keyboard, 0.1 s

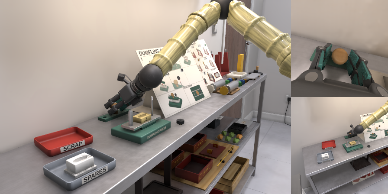R -125 330 1074, -62 63 47, 60 0 80, 55. Camera 373, 0 26 97, 100 1 0

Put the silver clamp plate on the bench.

> d6 r9 s6
